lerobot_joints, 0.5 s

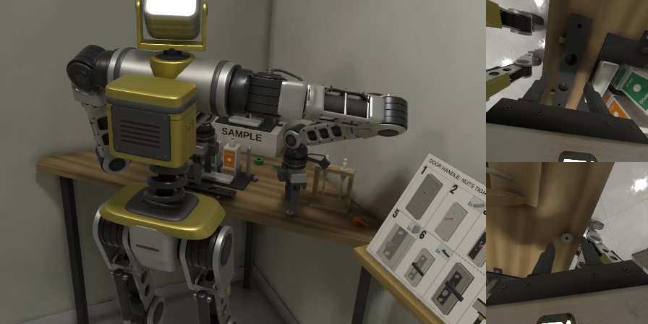R joints 71 67 -113 126 57 -63 -49, 283 -259 50, 0 0 -100, -88 -47 0, 48. L joints 16 6 -46 109 17 -115 -40, 317 32 64, 0 0 -100, 100 -3 0, 68. Torso joints 476. Base. Camera -1036 -500 848, 85 26 -45, 31 -95 5
{"right_j1.pos": 71.2, "right_j2.pos": 66.6, "right_j3.pos": -113.4, "right_j4.pos": 125.8, "right_j5.pos": 57.1, "right_j6.pos": -63.1, "right_j7.pos": -48.8, "right_grip.pos": 44, "left_j1.pos": 16.1, "left_j2.pos": 5.9, "left_j3.pos": -46.1, "left_j4.pos": 109.1, "left_j5.pos": 17.0, "left_j6.pos": -115.2, "left_j7.pos": -40.0, "left_grip.pos": 62, "t1.pos": 475.6, "forward.pos": 0.0, "left.pos": 0.0, "turn_left.pos": 0.0}

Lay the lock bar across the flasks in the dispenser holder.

{"right_j1.pos": 71.1, "right_j2.pos": 66.5, "right_j3.pos": -113.4, "right_j4.pos": 125.7, "right_j5.pos": 57.0, "right_j6.pos": -63.0, "right_j7.pos": -48.8, "right_grip.pos": 44, "left_j1.pos": 14.9, "left_j2.pos": 7.1, "left_j3.pos": -46.9, "left_j4.pos": 106.1, "left_j5.pos": 16.5, "left_j6.pos": -110.5, "left_j7.pos": -41.1, "left_grip.pos": 62, "t1.pos": 475.6, "forward.pos": 0.0, "left.pos": -0.1, "turn_left.pos": 0.0}
